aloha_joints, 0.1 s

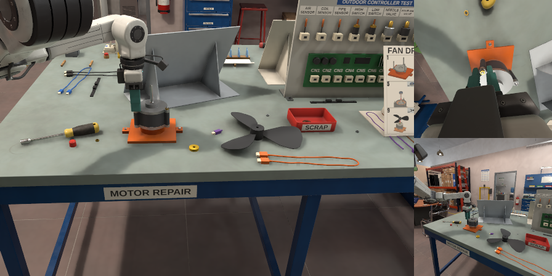R joints -56 63 88 98 -63 -95 -147, 776 13 987, 0 -1 -100, 96 28 0, 19. Torso joints 567. Base. Camera -211 -298 1479, 86 8 -51, 11 -99 4
[-0.976, 1.095, 1.544, 1.715, -1.107, -1.655, -2.567, 0.20, 0.567, 0.000, 0.000, 0.000]

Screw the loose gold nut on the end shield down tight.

[-0.977, 1.095, 1.544, 1.715, -1.107, -1.655, -2.566, 0.00, 0.567, 0.000, 0.000, 0.000]
